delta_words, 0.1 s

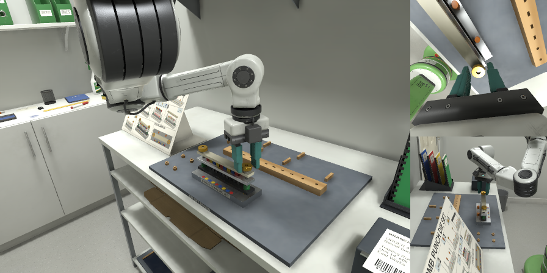R 80 325 559, 0 100 0, 95 0 31, 37. Base. Camera 443, -3 40 92, 100 7 0

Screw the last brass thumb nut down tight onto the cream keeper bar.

R right 0 ccw 28
